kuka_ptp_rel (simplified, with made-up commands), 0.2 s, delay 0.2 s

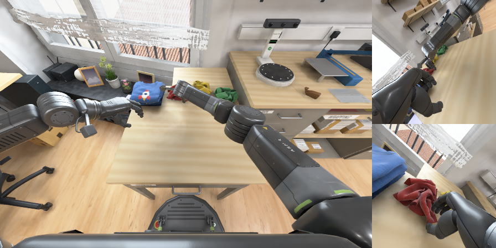R joints 75 -5 -80 39 24 -58 70, 708 9 800, 18 -3 -98, 97 -17 18, 34, tips 15 22 124, 21 71 126, 4 71 125, -13 72 121, -28 74 109. L joints 71 78 -72 127 80 -37 5, 430 212 932, 18 -19 -97, -68 68 -26, 45, tips 15 -17 124, 21 -77 126, 4 -77 125, -12 -78 122, -28 -80 109. Torso joints 252. Base. Head 0 49. Camera 108 3 1333, 60 0 -80, 0 -100 0

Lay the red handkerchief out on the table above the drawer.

R: GRIP(31.5)
R: SET_thumb({thumb_x 0.1, thumb_y 2.6, thumb_z -0.1})
R: SET_index({index_x -0.1, index_y -3.8, index_z 0.0})
R: SET_middle({middle_x 0.0, middle_y -1.9, middle_z 0.0})
R: SET_ring({ring_x 0.0, ring_y -1.9, ring_z 0.0})
R: SET_little({little_x -0.1, little_y -1.8, little_z 0.0})
L: PTP_REL {A1 0.01, A2 0.00, A3 0.01, A4 -0.03, A5 0.05, A6 -0.01, A7 -0.04}
